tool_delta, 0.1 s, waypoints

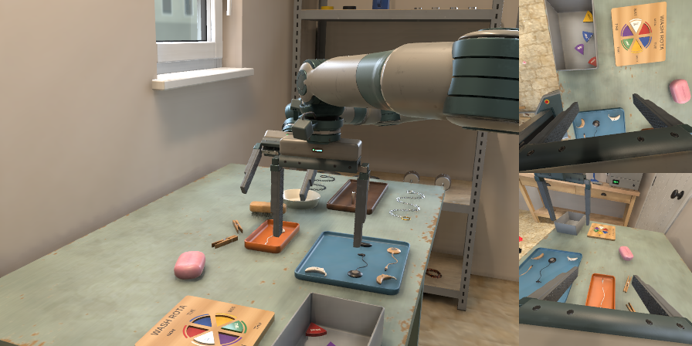R 36 339 1151, -29 58 -76, -93 0 36, 128. L 103 331 864, 0 100 0, -95 0 31, 128. Camera 1260, 0 25 97, 100 -1 0

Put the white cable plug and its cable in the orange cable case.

R506501471501500500500 L500500500500500501500
